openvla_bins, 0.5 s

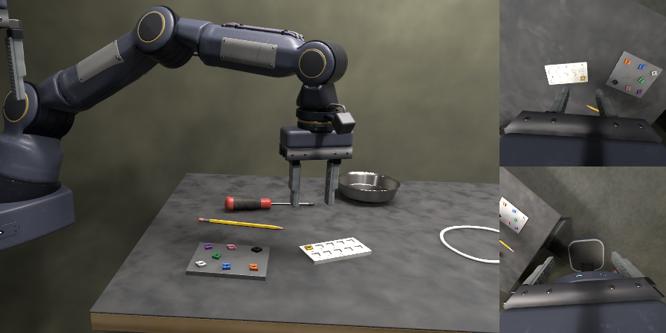R -335 -85 486, -2 96 27, -75 17 -65, 110. L 106 54 714, -2 96 27, -98 3 -19, 51. Camera 1194, 2 -96 -27

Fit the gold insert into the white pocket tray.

done
